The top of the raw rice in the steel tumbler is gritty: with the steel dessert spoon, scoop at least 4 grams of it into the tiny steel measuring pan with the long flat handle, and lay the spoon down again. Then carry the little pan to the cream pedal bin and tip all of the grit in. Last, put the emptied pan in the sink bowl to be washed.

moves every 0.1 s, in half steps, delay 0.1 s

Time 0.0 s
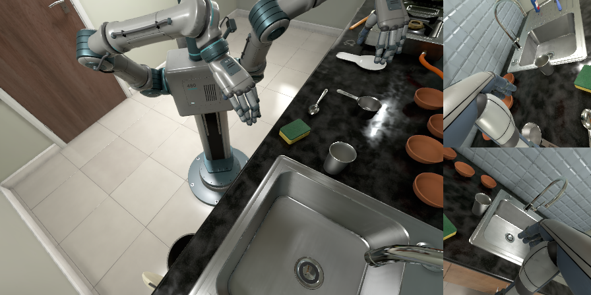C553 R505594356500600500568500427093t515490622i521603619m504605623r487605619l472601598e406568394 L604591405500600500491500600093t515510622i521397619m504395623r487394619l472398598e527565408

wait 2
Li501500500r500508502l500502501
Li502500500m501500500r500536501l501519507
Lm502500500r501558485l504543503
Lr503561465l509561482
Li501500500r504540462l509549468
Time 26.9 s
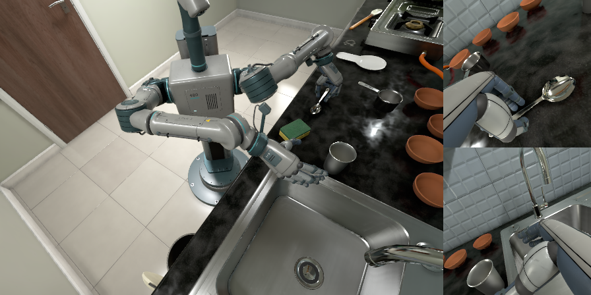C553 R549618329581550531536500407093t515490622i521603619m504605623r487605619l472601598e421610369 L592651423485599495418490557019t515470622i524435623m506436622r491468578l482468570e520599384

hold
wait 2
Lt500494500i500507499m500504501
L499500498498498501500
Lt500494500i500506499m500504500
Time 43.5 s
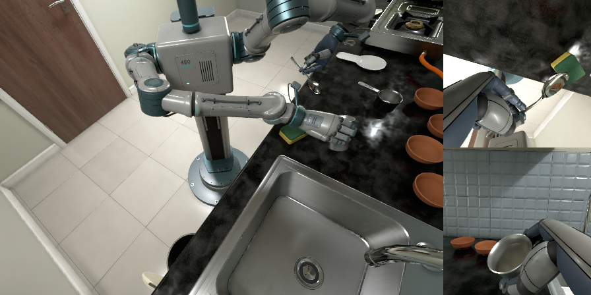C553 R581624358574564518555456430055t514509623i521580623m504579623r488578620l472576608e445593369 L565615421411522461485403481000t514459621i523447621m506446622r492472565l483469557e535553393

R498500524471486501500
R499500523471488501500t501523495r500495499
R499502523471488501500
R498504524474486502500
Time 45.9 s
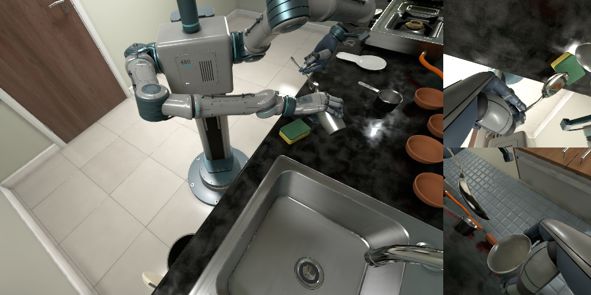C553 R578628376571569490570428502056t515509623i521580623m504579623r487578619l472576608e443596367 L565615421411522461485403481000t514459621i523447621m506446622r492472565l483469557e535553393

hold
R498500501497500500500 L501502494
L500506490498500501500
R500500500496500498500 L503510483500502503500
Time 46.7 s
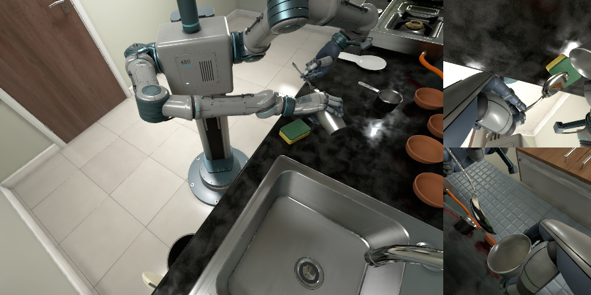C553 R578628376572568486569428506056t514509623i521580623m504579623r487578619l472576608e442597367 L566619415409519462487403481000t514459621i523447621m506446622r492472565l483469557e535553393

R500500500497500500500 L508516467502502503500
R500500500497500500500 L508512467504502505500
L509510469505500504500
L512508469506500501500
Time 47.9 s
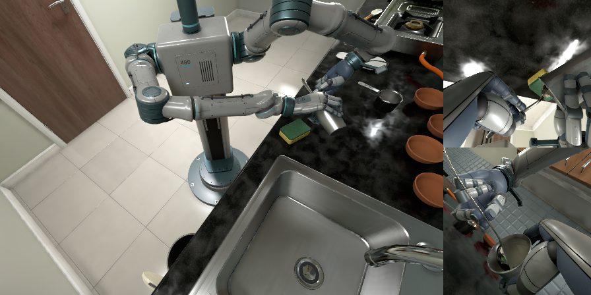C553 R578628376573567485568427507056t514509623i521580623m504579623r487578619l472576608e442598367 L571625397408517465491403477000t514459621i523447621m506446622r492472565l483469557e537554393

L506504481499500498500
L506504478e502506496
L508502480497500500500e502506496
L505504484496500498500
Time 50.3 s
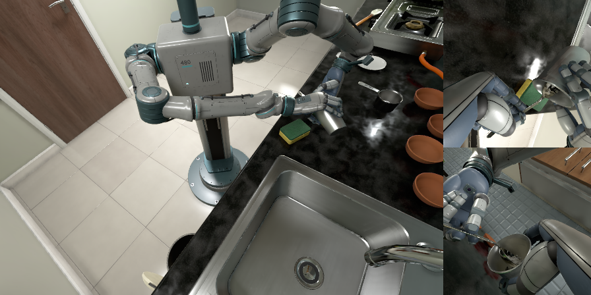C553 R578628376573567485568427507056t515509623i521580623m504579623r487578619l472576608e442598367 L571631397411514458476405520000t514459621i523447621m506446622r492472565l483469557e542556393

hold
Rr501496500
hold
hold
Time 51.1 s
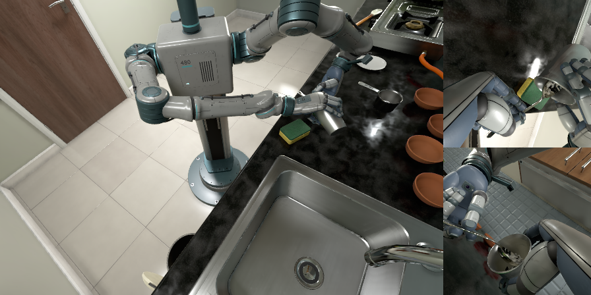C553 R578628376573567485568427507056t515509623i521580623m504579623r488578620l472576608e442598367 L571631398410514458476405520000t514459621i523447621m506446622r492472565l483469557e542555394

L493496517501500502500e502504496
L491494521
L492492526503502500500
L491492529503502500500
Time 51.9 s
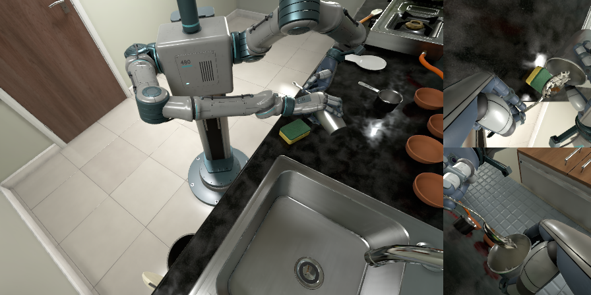C553 R578628376573567485568427507056t515509623i521580623m504579623r488578620l472576608e442598367 L567628409410514458477404517000t514459621i523447621m506446622r492472565l483469557e542555394

L491490529504502502500
L490490527504502502500
L492492523
L493494517503500500500
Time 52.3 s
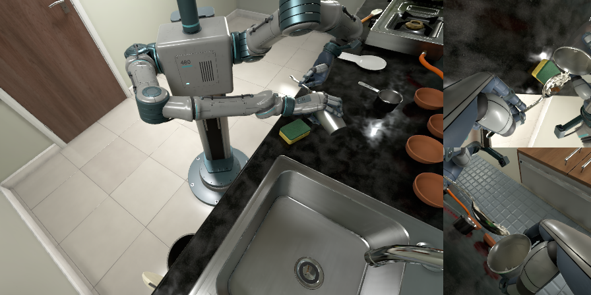C553 R578628376573567485568427507056t515509623i521580623m504579623r488578620l472576608e442598367 L565626415410514459478403514000t514459621i523447621m506446622r492472565l483469557e543556393

L495496514
L497496510
hold
Rt501523495m500493499r500496500
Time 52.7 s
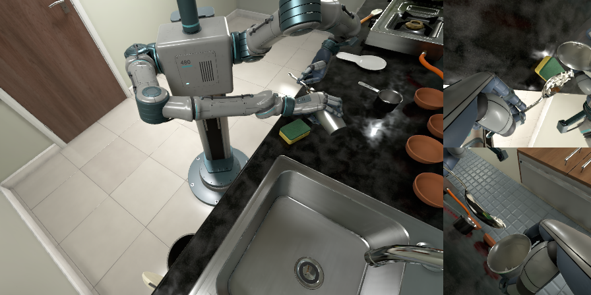C553 R578628376573567485568427507056t515509623i521580623m504579623r488578620l472576608e442598367 L564625417410514459479403513000t514459621i523447621m506446622r492472565l483469557e543556394

hold
hold
L501502502500498500500t502480491
L504502502500496500500
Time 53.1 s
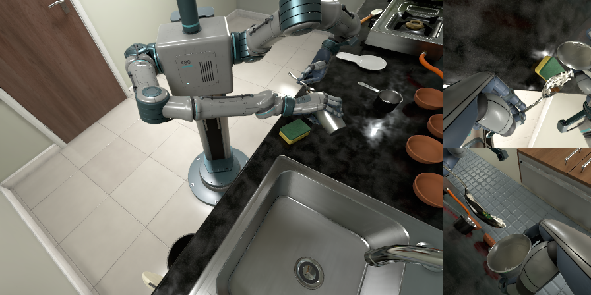C553 R578628376573567485568427507056t516509623i521580623m504579623r488577620l472576608e442598367 L564625417410514459479403513000t514459621i523447621m506446622r492472565l483469557e543556394

L508502501500492500500
L511502502500490500500
L512504503500488500500e514502505
L514504502500484500500e515502507
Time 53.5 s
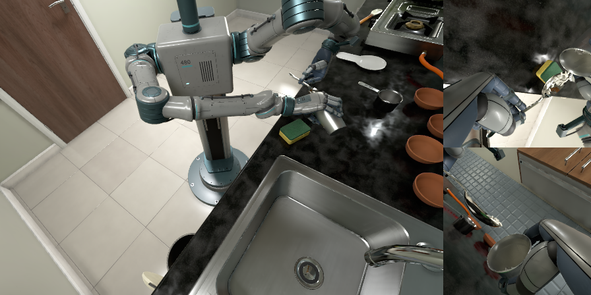C553 R578628377573567485568427507056t516509623i521580623m504579623r488577620l472576608e442598367 L566625418413514453478403512000t514459622i523447621m506446622r492472565l483469557e545555395

L518506502501482502500e517498510
L524506502500478500500e519496516
L527508503500476500500e519496516
Rt499523495r500495500 L528508502500474500500e517496517
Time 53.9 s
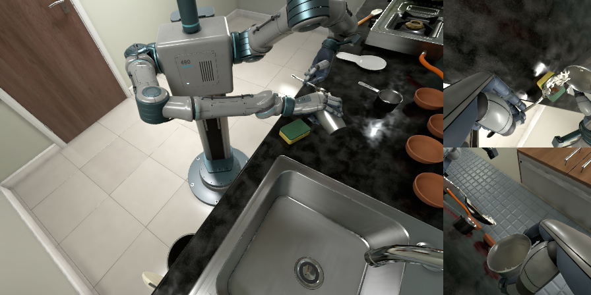C553 R578628376573567485568427507056t516509623i521580623m504579623r488577620l472576608e442598367 L570627418420514441477403508000t514459622i523447621m506446622r492472565l483469557e548555397

L530508501500472500500e517496517
L530508498500470500500e516496515
L532508497501470502500e512496513
Rr501494499 L532508497501470502500e511496515
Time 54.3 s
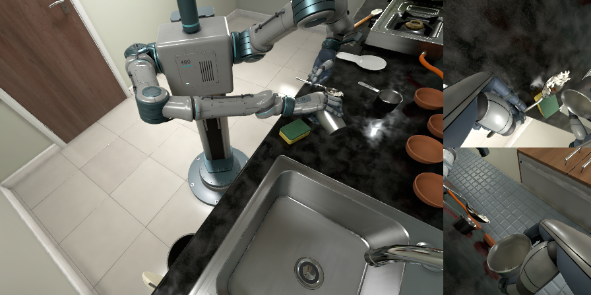C553 R578628376573567485568427507056t516509623i521580623m504579623r487577620l472576608e442598367 L578629417434514426476403503000t514459622i523447621m506446622r492472565l483469557e552554401

L534508495500470500500e508496511
L535510494500470500500e507498510
L537510493500470500500e506498508
L537508493500470500500e504498505
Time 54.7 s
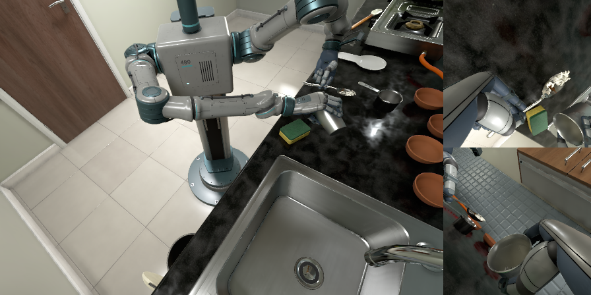C553 R578628376573567485568427507056t516509623i521580623m504579623r488577620l472576608e442598367 L586631415452514413477403497000t514459622i523447621m506446622r492472565l483469557e554554403

Rt498523494 L539508492500470500500
L537508490500470500500
L539508489501470502500
L541508488501470502500
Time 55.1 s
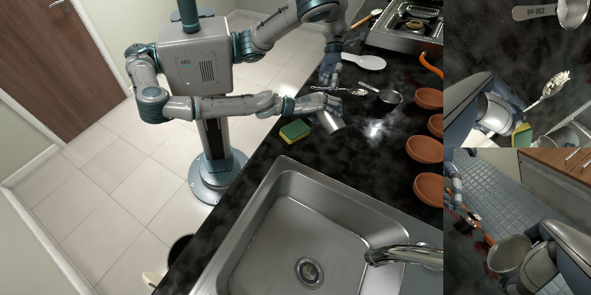C553 R578628376573567485568427507056t516509623i521580623m504579623r488577620l472576608e442598367 L595633413473513405479403492000t514459622i523447621m506446622r492472565l483469557e555553404

L542508487500470500500e497504492
L542508487500470500500e496506488
L543510488502472499500e495506489
L545508487502472499500e494504492
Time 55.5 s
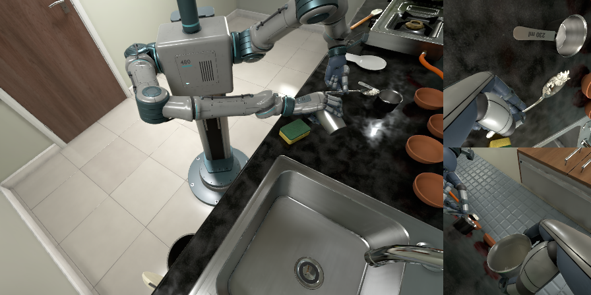C553 R578628376573567485568427507056t516509623i521580623m504579623r488577620l472576608e442598367 L605635410494514401482402487000t514459622i523447621m506446622r492472565l483469557e554553403

L545508487500470500500e493504490
L544508486501472502500e493506487
L541508488501474502500e493508487
L539506489500476500500e495506489
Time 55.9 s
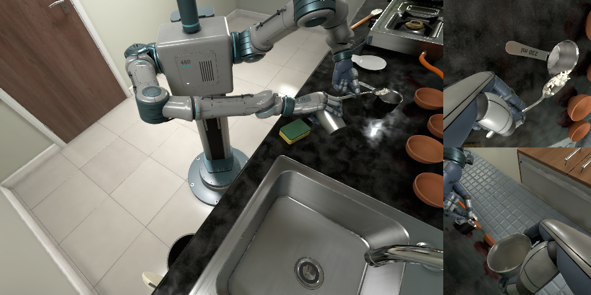C553 R578628377573567485568427507056t516509623i521580623m504579623r488577620l472576608e442598367 L616637407515515402486402483000t514459622i523447621m506446622r492472565l483469557e553554401

L535504490500480500500e496506491
Rt497523494r500495499 L529504492500484500500e496506491
L523504494500486500500
L518502494500488500500
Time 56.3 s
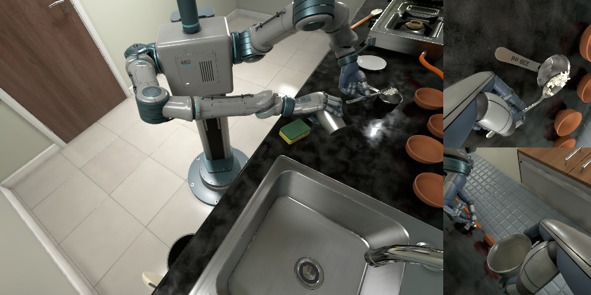C553 R578628377573567485568427507056t515509623i521580623m504579623r488577620l472576608e442598367 L624638406528515405488402482000t514459622i523447621m506446622r492472565l483469557e553556399

L515502497500492500500
L510502497500494500500
hold
hold
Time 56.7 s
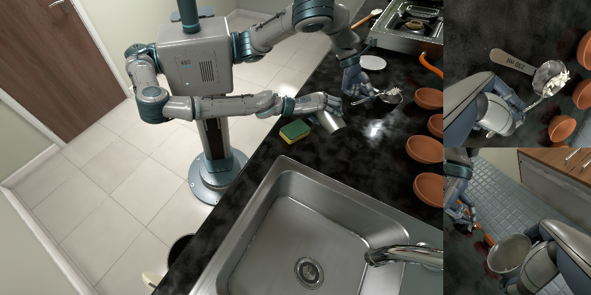C553 R578628377573567485568427507056t515509623i521580623m504579623r487578620l472576608e442598367 L627638405534515407490402481000t514459622i523447621m506446622r492472565l483469557e552556399

hold
L500500500
hold
hold
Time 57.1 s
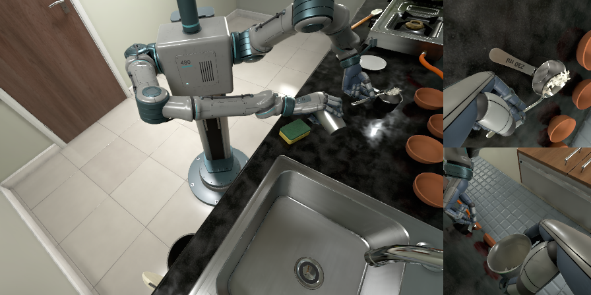C553 R578628376573567485568427507056t515509623i521580623m504579623r487578620l472576608e442598367 L627638405534515407490402481000t514459622i523447621m506446622r492472565l483469557e552557398

L500498500500500503500
L500496500499500508500
L500496500497500512500
L502496499496500518500
L502492499495498524500e511496512
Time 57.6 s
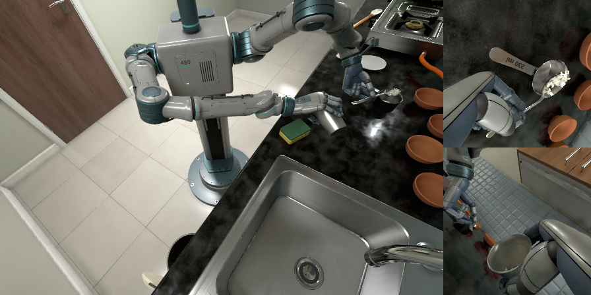C553 R578628376573567485568427507056t515509623i521580623m504579623r487578620l472576608e442598367 L627638405533515407495402482000t514459622i523447621m506446622r492472565l483469557e553556400

L504492499496498528500
L506492498495502531500
L507490500496504532500
L508490504501506532500
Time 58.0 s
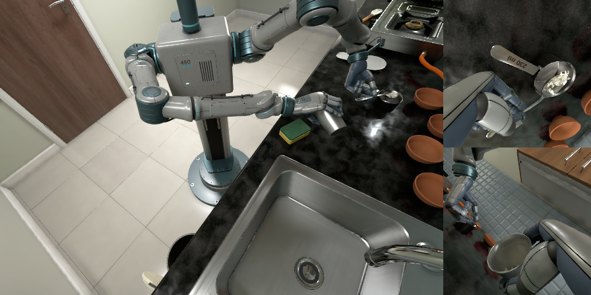C553 R578628376573567485568427507056t515509623i521580623m504579623r487578620l472576608e442598367 L627637404530518406515402486000t514459622i523447621m506446622r492472565l483469557e556554404

L509490506505508531500
L511490505508512529500e527508520
L512490503510514527500e530512520
L514492505512516526500e529512523
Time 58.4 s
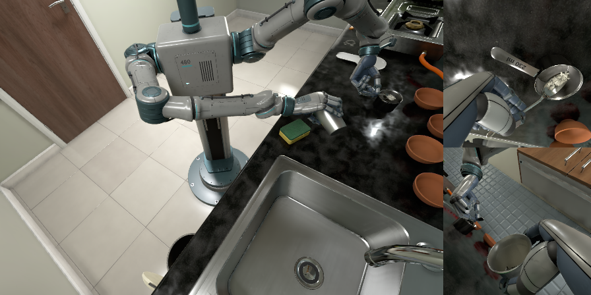C553 R578628377573567485568427507056t515509623i521580623m504579623r487578620l472576608e442598367 L629635405519527406537409481000t514459622i523447621m506446622r492472565l483469557e561554410

L514492505513516525500
L511492505514518519500
L510492503516522515500
L507492503518524512500
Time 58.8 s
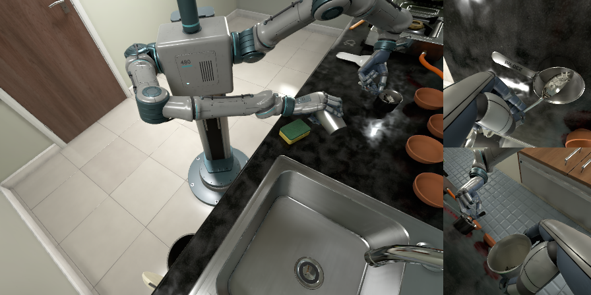C553 R578628377573567485568427507056t515509623i521580623m504579623r487578620l472576608e442598367 L631633406503537407549418469000t514459622i523447621m506446622r492472565l483469557e568557415

L507494503519524509500
L507494503519526509500
L507492503520528508500t503480490m500505498
L507494503519528506500
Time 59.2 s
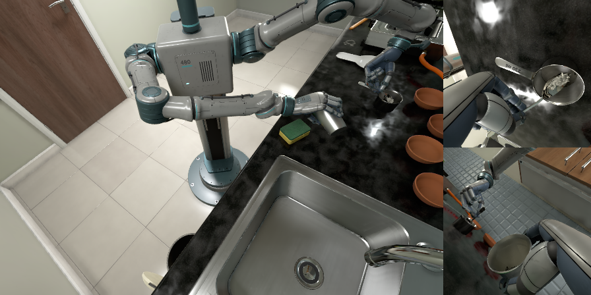C553 R578628376573567485568427507056t515509623i521580623m504579623r487578620l472576608e442598367 L632632407480550416547429447000t514459622i523447621m506446622r492472565l483469557e572560417

L507494500519528506500
L507492500519526506500
L506494501521526505500e514526492
L504494499520528503500
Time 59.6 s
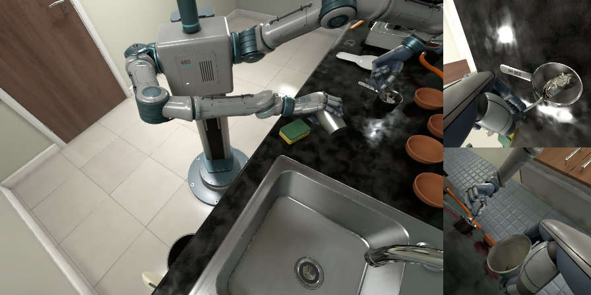C553 R578628376573567485568427507056t515509623i521580623m504579623r487578620l472576608e442598367 L633631408464559428539439431000t514459621i523447621m506445622r492472565l483469557e576565418

L503494498520528503500
Rt499523494r500496500 L503494498520528500500m499506497
L503496498520526500500
L500494497520528500500
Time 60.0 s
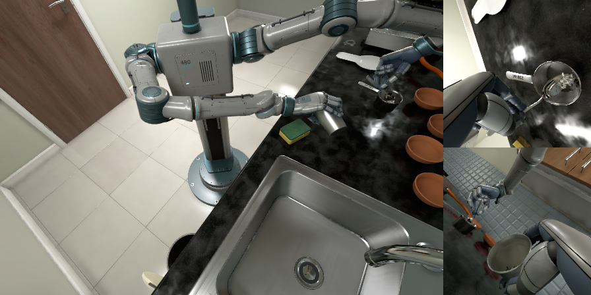C553 R578628376573567485568427507056t515509623i521580623m504579623r487578620l472576608e442598367 L633630409448569450522453414000t514459621i523447621m506445622r492472565l483469557e578570416

L502496499522528499500
Rr501494499 L502496496520528498500
L500496497520528498500
L499494496520528498500
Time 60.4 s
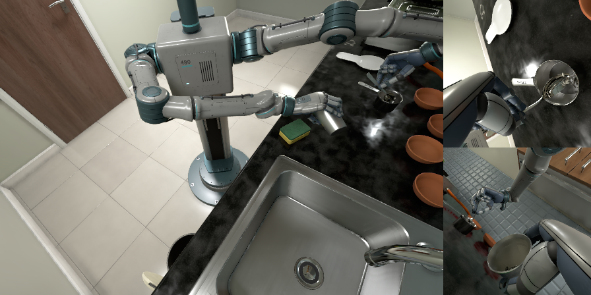C553 R578628376573567485568427507056t515509623i521580623m504579623r487578620l472576608e442598367 L634630409440575473502468405000t514459621i523447621m505445622r492472565l483469557e577574411

L500496497520528498500
L502496496519528499500
L500496497522528499500e479522458
L500496497520528498500
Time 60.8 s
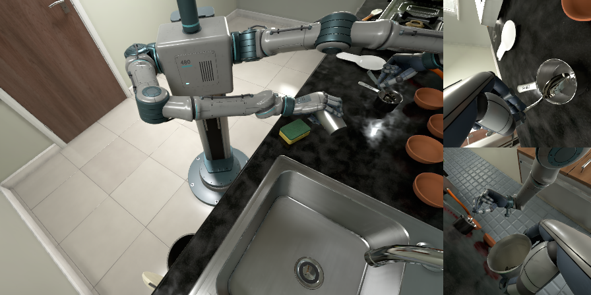C553 R578628376573567485568427507056t515509623i521580623m504579623r488578620l472576608e442598367 L634629410437578495484481403000t514459621i523447621m505445622r492472565l483469557e573577403

L500496497519528496500
L499498498519528496500
L497498500519528496500
L499500498516530495500
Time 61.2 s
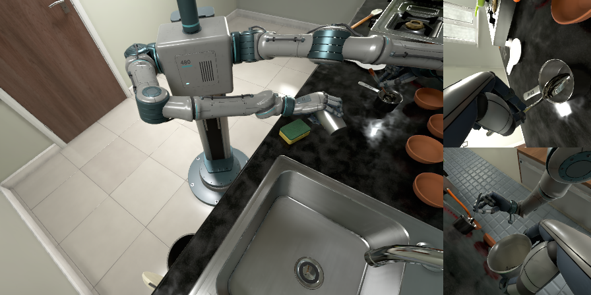C553 R578628376573567485568427507056t515509623i521580623m504579623r488578620l472576608e442598367 L634628410441578522461497408000t514459621i523447621m505445622r492472565l483469557e567580394

L499500498516530495500
L498498501516528495500
L498498501516526495500
L500500500515524497500
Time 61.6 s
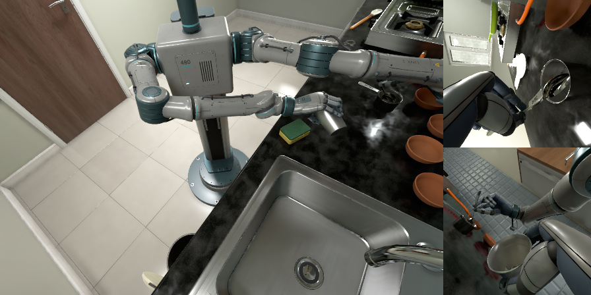C553 R578628376573567485568427507056t515509623i521580623m504579623r488578620l472576608e442598367 L634628411451575544442510419000t514459621i523447621m505445622r492472565l483469557e557583385

L500500500510520497500
L498500501508512497500
L498500501505508496500
L500500500
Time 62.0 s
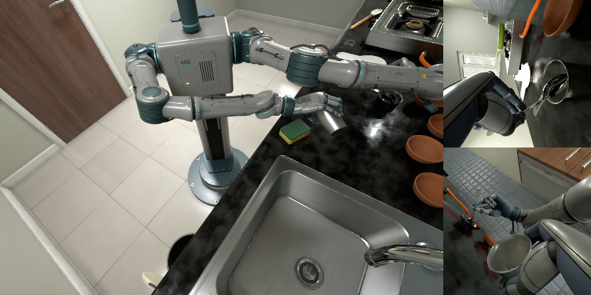C553 R578628376573567485568427507056t515509623i521580623m504579623r488578620l472576608e442598367 L634628412459571557432517429000t514459621i523447621m505445622r492472565l483469557e550585381

L500500500500502500500
L500500500
hold
hold
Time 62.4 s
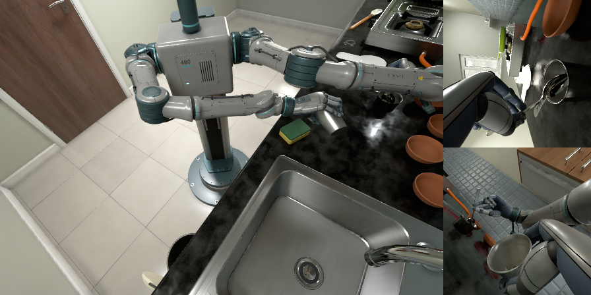C553 R578628377573567485568427507056t515509623i521580623m504579623r488578620l472576608e442598367 L634628412461571558430518431000t514459621i523447621m505445622r492472565l483469557e549586380

L500494500498500501500
L501490502495498504500
L504484505490498507500
Rt500523494r500495499 L503478508487498509500
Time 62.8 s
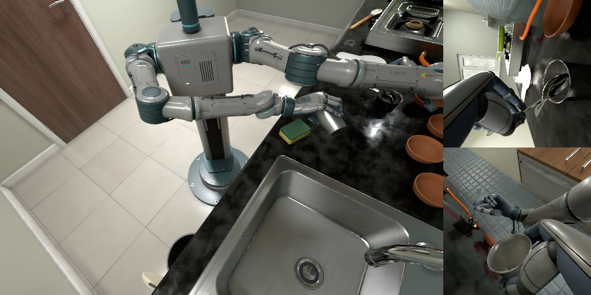C553 R578628376573567485568427507056t515509623i521580623m504579623r488578620l472576608e442598367 L634627412459572556430515430000t514459621i523447621m505445622r492472565l483469557e550585381

L500472510485496511500
L495470511483496510500
L488468511479496512500e507462520
L481468514476494515500
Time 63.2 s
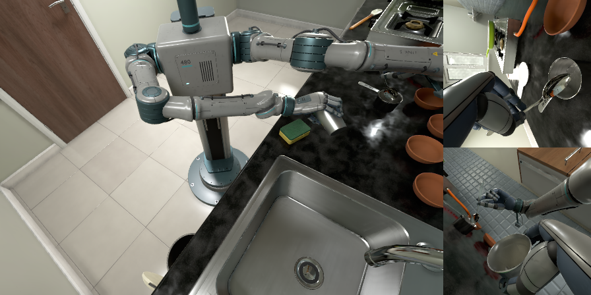C553 R578628376573567485568427507056t515509623i521580623m504579623r487578620l472576608e442598367 L634621413452575546431501427000t514459621i523447621m505445622r492472565l483469557e553577385

L472472516475494516500
L462474515476496518500
L450476516477496516500
L442482515478494514500
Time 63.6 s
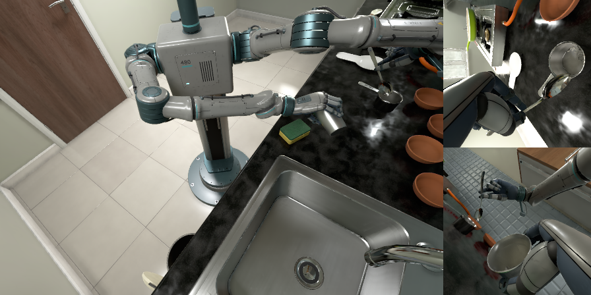C553 R578628377573567485568427507056t515509623i521580623m504579623r487577620l472576608e442598367 L628616416443575532435482427000t514459621i523447621m505445622r492472565l483469557e552567390

L435486515481494514500
L430490516481496514500
L427492516479496515500e455462513
L426492514479496515500
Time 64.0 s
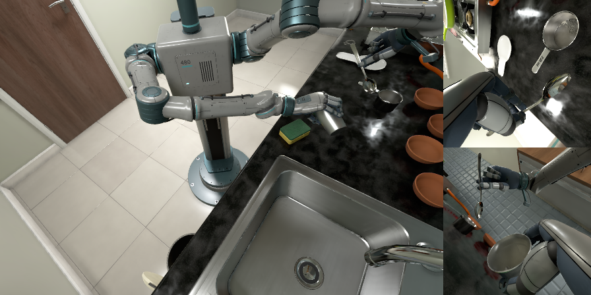C553 R578628376573567485568427507056t515509623i521580623m504579623r487577620l472576608e442598367 L611612419433573516441461429000t514459621i523447621m505445622r492472565l483469557e543557393

L426492514481496514500
L427494516481496514500
L427494516481496514500
L426494514481496514500
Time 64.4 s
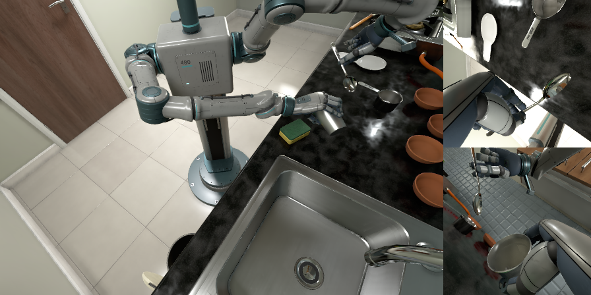C553 R578628376573567485568427507056t515509623i521580623m504579623r487577620l472576608e442598367 L595611421426567504448445435000t514459621i523447621m505445622r492472565l483469557e533549397

L426494514479494512500
L426496514478494514500e459476525
L426498514479496515500
L431500510479496515500t502481491i499507498
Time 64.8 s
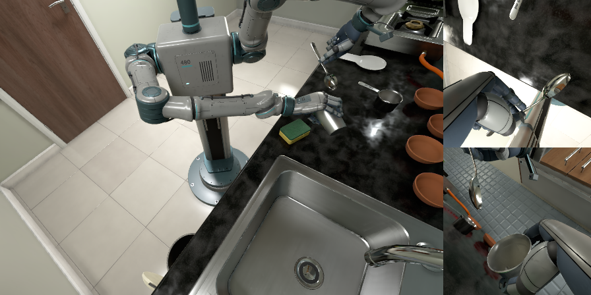C553 R578628376573567485568427507056t515509623i521580623m504579623r487577620l472576608e442598367 L581609423420560492455433442000t514459621i523447621m505445622r492472565l483469557e524543402

L440502506479496515500
L450506502477496516500
L462512498477496516500
L471518494476494518500e515494511
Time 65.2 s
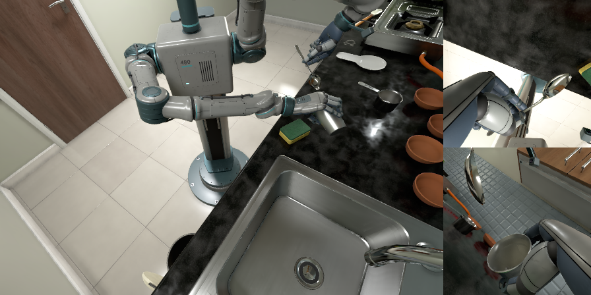C553 R578628377573567485568427507056t515509623i521580623m504579623r487577620l472576608e442598367 L566610424414547480466418454000t514459622i524447621m505445622r492472565l483469557e518539409

Rt498523494r501496500 L482522488473494517500e529502496
L491526484475494516500e538500502
L500526483477496516500e545498512
L505524484481496514500e548504505
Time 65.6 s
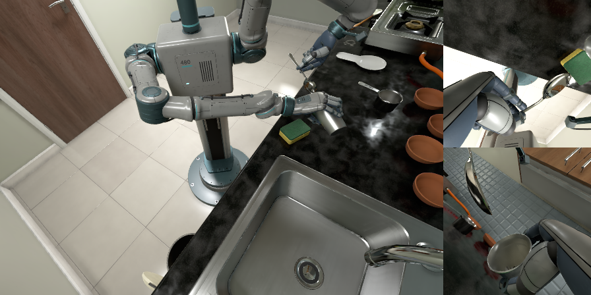C553 R578628376573567485568427507056t515509623i521580623m504579623r488578620l472576608e442598367 L562614421410531468479407470000t514459622i524447621m505445622r492472565l483469557e523538411

L508522484483496510500e541508495
L507518485486498508500e533508494
L503514488489498505500e524506500
L503508493494498505500
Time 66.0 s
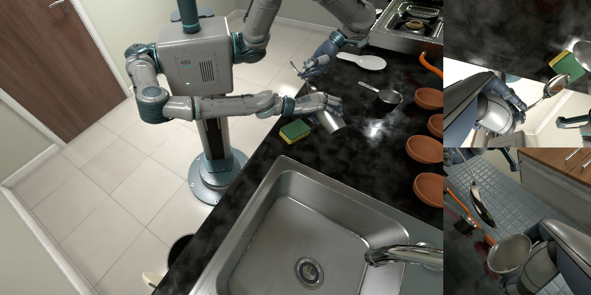C553 R578628376573567485568427507056t515509623i521580623m504579623r488578620l472576608e442598367 L563618417409519463487403481000t514459622i524447621m505445622r492472565l483469557e533539411

L500504497497498502500
hold
hold
hold
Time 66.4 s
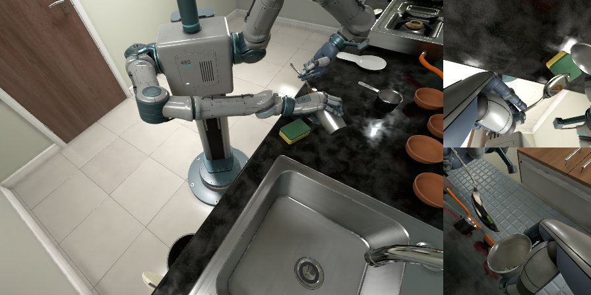C553 R578628377573567485568427507056t515509623i521580623m504579623r488578620l472576608e442598367 L564619417409517462489402483000t514459622i524447621m505445622r492472565l483469557e535540411

L500502497
L504504492
L507506485503502500500
L509510479506504501500
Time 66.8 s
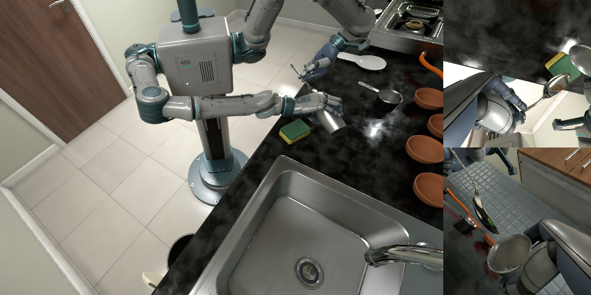C553 R578628377573567485568427507056t515509623i521580623m504579623r488578620l472576608e442598367 L564620415409517462489402483000t514459622i524447621m505445622r492472565l483469557e535540411

L512512472506504501500
L512512469507502503500
L512510469507500503500
L512510469507500503500
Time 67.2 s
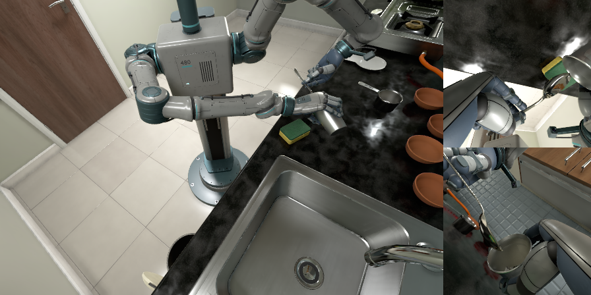C553 R578628376573567485568427507056t515509623i521580623m504579623r488578620l472576608e442598367 L567622409408517465490403478000t514459622i524447621m505445622r492472565l483469557e537541409

L511510470506500501500e509510486
L509508471504500502500e507510485
L508506474
L507504475
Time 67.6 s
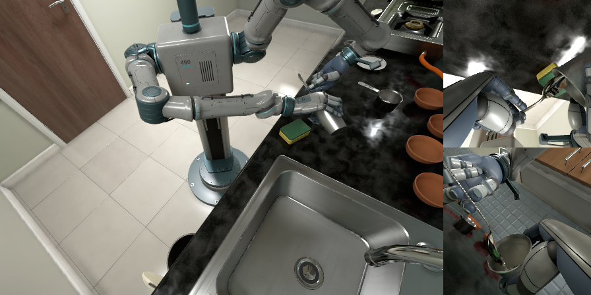C553 R578628376573567485568427507056t515509623i521580623m504579623r488578620l472576608e442598367 L569624403407517466491404474000t514459622i524447621m505445622r492472565l483469557e539543407

L506504478
L508504480
L508504480499498498500
L508504480
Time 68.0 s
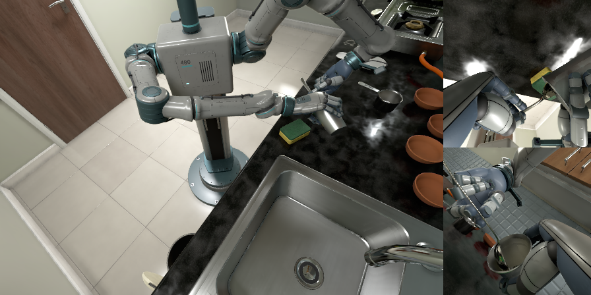C553 R578628377573567485568427507056t515509623i521580623m504579623r488578620l472576608e442598367 L570625398407517466491404475000t514459622i524447621m505445622r492472565l483469557e541544406

Rt500523494r500495499 L508504480
L508504480497500500500
L506504481
L506502481
